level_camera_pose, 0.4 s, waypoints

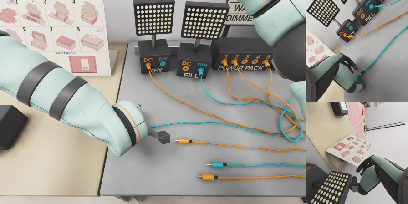R -35 132 459, 8 82 57, -99 1 13, 8, tips 15 25 90, 15 54 91, 5 37 62. L -47 395 213, 0 100 0, 6 0 -100, 10, tips 15 -23 91, 15 -56 91, 6 -36 62. Base. Head 0 34. Camera 1203, 0 79 61, 100 0 0
R491533365508582557401501513008t500500500i500500500m500500500 L488599303500600500506500400010t500500500i500500500m500500500 B500500500 E500500

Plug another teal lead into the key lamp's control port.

L488602303500600500506500400010m500499499 E499499
